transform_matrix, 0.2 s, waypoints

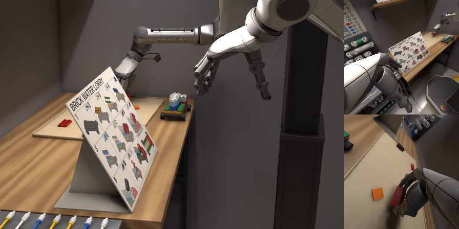R 594 -380 57, 20 -5 -98, 24 97 0, 57, tips 12 13 134, 26 86 135, 7 87 135, -11 46 60. L 30 500 345, -7 -33 -94, -98 19 0, 104, tips 9 10 133, 25 -112 135, 6 -113 135, -11 -113 131. Base. Camera -87 1430 578, 24 -92 -30, -97 -26 2
right matrix: -0.950 0.239 0.203 0.594 0.232 0.971 -0.055 -0.380 -0.210 -0.005 -0.978 0.057; gripper: 0.057; thumb: 0.012 0.013 0.134; index: 0.026 0.086 0.135; middle: 0.007 0.087 0.135; ring: -0.011 0.046 0.060
left matrix: -0.181 -0.981 -0.068 0.030 -0.923 0.193 -0.333 0.500 0.340 0.003 -0.940 0.345; gripper: 0.104; thumb: 0.009 0.010 0.133; index: 0.025 -0.112 0.135; middle: 0.006 -0.113 0.135; ring: -0.011 -0.113 0.131
base: 0.000 0.000 0.000

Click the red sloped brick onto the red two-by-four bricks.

right matrix: -0.975 0.074 0.210 0.598 0.073 0.997 -0.016 -0.360 -0.211 0.000 -0.978 0.058; gripper: 0.042; thumb: 0.014 0.053 0.124; index: 0.024 0.065 0.132; middle: 0.007 0.067 0.130; ring: -0.011 0.046 0.061
left matrix: -0.181 -0.981 -0.069 0.030 -0.923 0.193 -0.333 0.500 0.340 0.003 -0.940 0.345
